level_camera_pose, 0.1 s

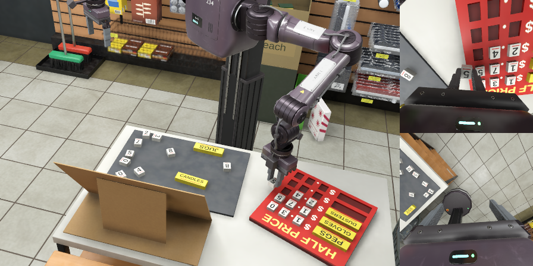R -335 752 1501, 0 100 0, -64 0 77, 110. L 294 1016 1053, 0 100 0, 63 0 -77, 25. Base. Camera 1084, 3 62 78, 100 -5 0
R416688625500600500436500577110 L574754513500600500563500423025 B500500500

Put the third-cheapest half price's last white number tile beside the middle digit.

L582755513500600500576500435015
